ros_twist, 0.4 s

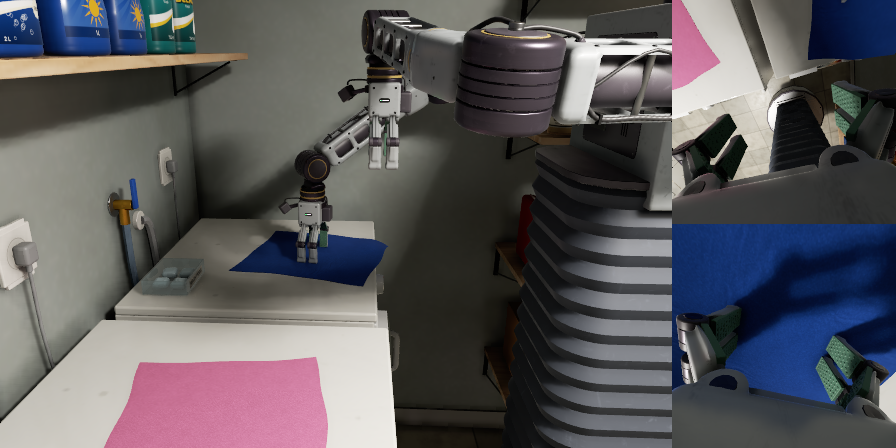R 671 -310 855, 1 1 -100, -15 -99 -1, 105. L 506 -30 1157, 0 0 -100, 0 -100 0, 112. Camera 538 931 1358, 6 -95 -32, -100 -6 0

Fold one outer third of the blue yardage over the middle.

right_twist: {linear: {x: -0.034, y: -0.021, z: 0.000}, angular: {x: 0.00, y: 0.00, z: 0.50}}
right_gripper: {position: 0.103}
left_twist: {linear: {x: 0.000, y: 0.000, z: 0.000}, angular: {x: 0.00, y: 0.00, z: 0.00}}
left_gripper: {position: 0.112}
